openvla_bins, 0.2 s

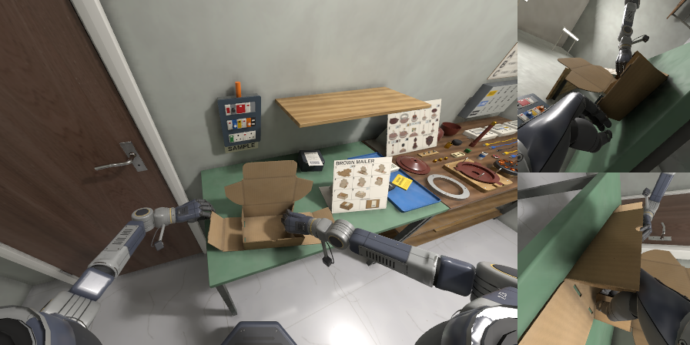R 135 204 728, 0 0 100, -100 3 0, 0, tips 14 41 124, 20 56 126, 4 53 124, -12 51 120, -28 53 109. L -204 184 729, 56 29 77, -78 51 37, 4, tips 15 -38 124, 21 -55 126, 4 -57 127, -12 -55 122, -28 -57 109. Base. Head 0 43. Camera 669, 0 -73 -68

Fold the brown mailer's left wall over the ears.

129 128 128 128 127 128 0 128 128 128 128 128 128 128 128 128 128 128 128 128 128 128 127 131 126 129 129 127 23 128 130 128 128 125 127 128 126 127 128 125 128 128 125 128 128 128 128 128 128
